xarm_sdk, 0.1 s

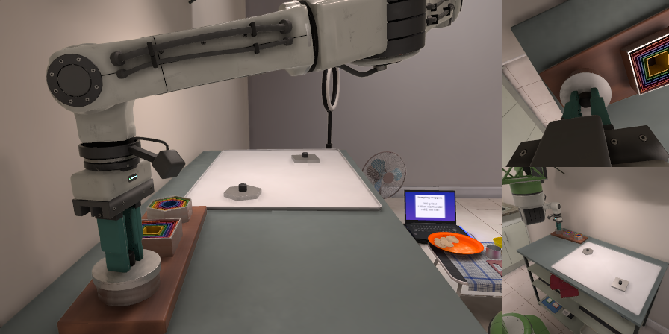R 731 469 68, 0 0 -100, 3 -100 0, 20. Base. Camera 446 818 289, 29 -92 -25, -96 -29 -3
arm.set_servo_cartesian([731.1, 469.1, 68.3, 179.8, 0.2, 1.8])
arm.set_gripper_position(180)
base.move(0.0, 0.0, 0.0)

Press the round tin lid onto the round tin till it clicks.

arm.set_servo_cartesian([731.3, 469.4, 68.3, 179.8, 0.1, 1.8])
arm.set_gripper_position(95)
base.move(0.1, 0.1, 0.0)
